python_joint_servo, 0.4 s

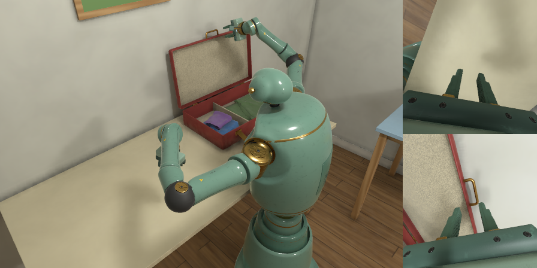R joints 146 77 -94 96 -143 84 -78, 561 -540 516, 89 -33 -32, 30 -11 95, 37. L joints 118 71 -95 128 132 -112 2, 415 305 190, 10 1 -99, 99 -2 10, 30. Torso joints 255. Base. Camera -173 1039 1037, 42 -71 -57, -87 -48 -4
right.servo_j([2.540, 1.344, -1.637, 1.684, -2.498, 1.461, -1.353])
right.gripper.move(0.037)
left.servo_j([2.054, 1.247, -1.660, 2.236, 2.306, -1.962, 0.040])
left.gripper.move(0.030)
torso.move(0.255)
base.move(0.000, 0.000, 0.000)

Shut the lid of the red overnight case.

right.servo_j([2.501, 1.314, -1.637, 1.613, -2.478, 1.396, -1.347])
right.gripper.move(0.034)
